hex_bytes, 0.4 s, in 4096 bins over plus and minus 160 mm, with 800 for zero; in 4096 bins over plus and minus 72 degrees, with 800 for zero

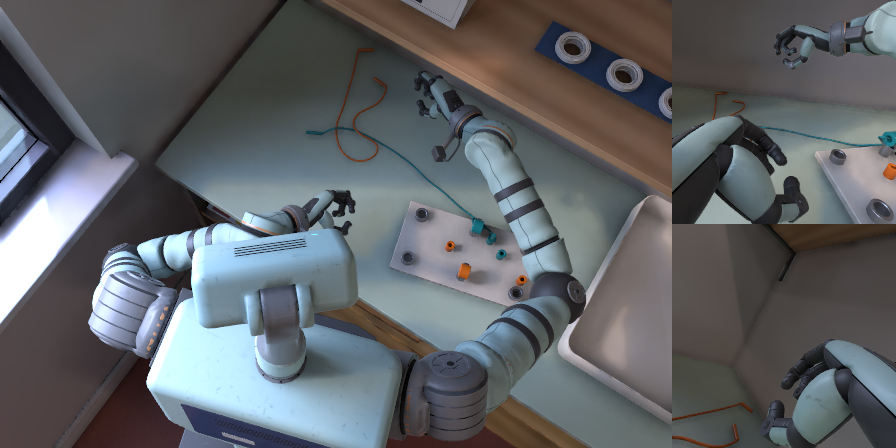R 163 1190 674, -50 77 40, -17 -54 82, 7, tips 14 25 91, 15 54 92, 5 36 62. L 39 1254 443, 77 62 -18, -22 0 -97, 8, tips 15 -25 90, 15 -54 92, 5 -37 62. Base. Camera 1342, 1 95 33, 100 -1 0

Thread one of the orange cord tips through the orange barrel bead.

87DA56A4A7B285CABEE7C8008008008008008008008008007FC7FF7FB800800800E75800800800800800800800800800800800800
